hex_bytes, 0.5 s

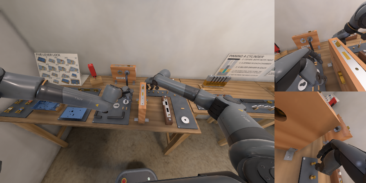R 105 553 589, 12 98 18, -83 0 55, 16, tips 17 30 123, 25 63 125, 6 62 125, -13 40 66. L -47 483 421, 38 92 7, 14 2 -99, 25, tips 16 -18 123, 26 -75 125, 6 -44 74, -13 -40 67. Base. Camera 613, 0 71 70, 100 0 0

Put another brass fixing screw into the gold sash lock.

83180093C800800800D52800800800800800800800800800800800800800800800800800800BBC800800800800800800800800800800800800800800800
